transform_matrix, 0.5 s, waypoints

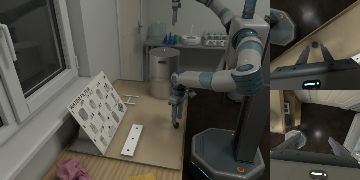R 525 -469 405, 0 0 -100, 0 -100 0, 128. L 404 468 62, 0 0 -100, 42 91 0, 50. Base. Camera 363 1464 790, 24 -84 -48, -97 -25 -3
right matrix: 1.000 0.000 -0.002 0.525 0.000 -1.000 0.001 -0.469 -0.002 -0.001 -1.000 0.405; gripper: 0.128
left matrix: -0.907 0.421 0.003 0.404 0.421 0.907 -0.001 0.468 -0.003 0.001 -1.000 0.062; gripper: 0.050
base: 0.000 0.000 0.000

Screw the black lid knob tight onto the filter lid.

right matrix: 1.000 0.001 -0.002 0.525 0.001 -1.000 0.001 -0.469 -0.002 -0.001 -1.000 0.405
left matrix: -0.907 0.421 0.003 0.404 0.421 0.907 -0.001 0.468 -0.003 0.001 -1.000 0.027
